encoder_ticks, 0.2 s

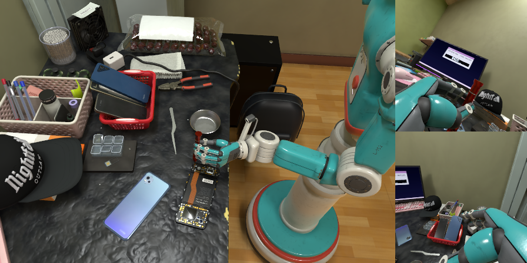R joints 84 44 -37 90 -89 71 -128, 423 -95 344, -5 79 -61, 99 10 5, 63, tips 10 -8 81, 14 69 82, 3 70 83, -8 70 80, -19 69 68. L joints 0 11 -10 96 77 47 4, 387 223 94, 100 -4 6, -1 -94 -33, 6, tips 12 -25 81, 13 -42 84, 2 -40 83, -9 -39 81, -14 -26 40. Torso joints 299. Camera 300 585 632, 15 -59 -80, -96 -27 2
3001,2552,1623,3077,1036,2859,589,63,10,-8,81,14,69,82,3,70,83,-8,70,80,-19,69,68,2044,2178,1936,3138,2930,2588,2098,6,12,-25,81,13,-42,84,2,-40,83,-9,-39,81,-14,-26,40,299

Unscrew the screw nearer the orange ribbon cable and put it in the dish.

3001,2553,1623,3079,1036,2859,590,63,10,-8,81,14,69,82,3,70,83,-8,70,80,-19,69,68,2017,2224,1967,3197,3008,2494,2102,0,11,-39,75,13,-32,81,3,-35,81,-8,-38,80,-14,-26,40,299
